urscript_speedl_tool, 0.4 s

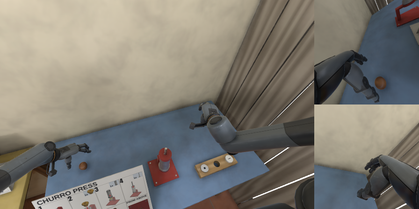R 221 563 436, 1 94 34, 18 -33 93, 67, tips 17 5 123, 27 88 125, 6 88 125, -13 40 67. L -433 786 320, 1 100 1, -59 1 -81, 96, tips 17 13 122, 29 -106 123, 6 -107 125, -13 -39 70. Base. Camera 1696, 0 74 68, 100 0 0

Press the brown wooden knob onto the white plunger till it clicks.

speedl(in_tool([0.000, 0.000, 0.000, 0.00, 0.00, 0.00]), a=5) # right
rq_move(77) # right
set_thumb([0.000, 0.000, 0.000]) # right
set_index([0.000, 0.000, 0.000]) # right
set_middle([0.000, 0.000, 0.000]) # right
set_ring([0.000, 0.000, 0.000]) # right
speedl(in_tool([0.001, 0.006, 0.018, 0.00, 0.00, 0.00]), a=5) # left
rq_move(22) # left
set_thumb([0.000, -0.022, 0.004]) # left
set_index([-0.004, 0.025, 0.002]) # left
set_middle([0.000, 0.026, 0.000]) # left
set_ring([0.000, -0.002, -0.002]) # left
set_base([0.000, 0.000, 0.000])
